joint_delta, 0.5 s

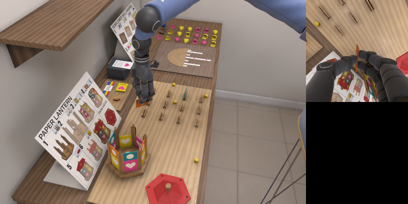R joints 110 28 -114 95 -71 19 18, 815 -115 1000, -1 6 -100, -75 65 5, 0, tips 0 -10 176, 15 10 178, -15 9 178. Torso joints 686. Base. Camera 550 764 1742, 18 -75 -64, -97 -25 1

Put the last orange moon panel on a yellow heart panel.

R505394526427515522728500t500514494i500490496m500489496 B500500500
